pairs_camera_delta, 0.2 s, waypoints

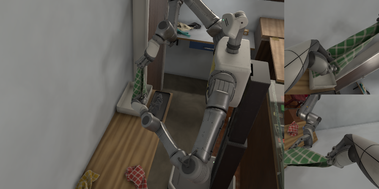R -8 -160 1380, -64 52 56, -12 65 -75, 0, tips 18 46 135, 28 52 135, 7 53 137, -12 51 131. L 5 5 1490, 31 -51 80, 95 21 -23, 0, tips 17 -42 135, 27 -52 135, 7 -52 136, -11 -52 131. Base. Camera 1371, 1 -75 -66

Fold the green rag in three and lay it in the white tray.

R: position x=-1 y=+0 z=+18 rotation rx=-0.7 ry=+6.4 rz=+1.9 thumb thumb_x=+3 thumb_y=+27 thumb_z=-12 index index_x=-8 index_y=-14 index_z=-7 middle middle_x=-1 middle_y=-10 middle_z=-5 ring ring_x=+0 ring_y=+1 ring_z=+0 | L: position x=-6 y=+8 z=+3 rotation rx=-4.5 ry=-1.0 rz=+1.1 thumb thumb_x=+4 thumb_y=-29 thumb_z=-12 index index_x=-7 index_y=+15 index_z=-7 middle middle_x=-2 middle_y=+9 middle_z=-5 ring ring_x=+0 ring_y=+0 ring_z=+0 | base forward=+0 left=+0 turn_left=+0.0
